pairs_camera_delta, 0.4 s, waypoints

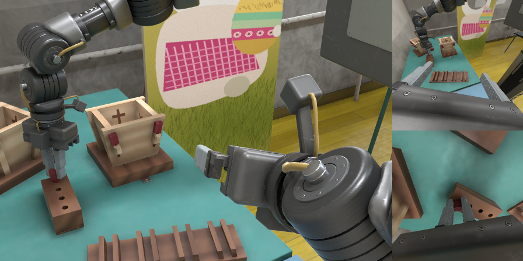R -314 91 970, -2 91 42, 93 17 -33, 18. L 65 38 506, -21 -10 97, 96 16 22, 110. Base. Camera 617, 0 -88 -48

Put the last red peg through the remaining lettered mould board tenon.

R: position x=+7 y=-68 z=-20 rotation rx=-0.2 ry=-2.9 rz=-0.6 grip=-18 | L: position x=+0 y=+0 z=+0 | base forward=+0 left=+0 turn_left=+0.0
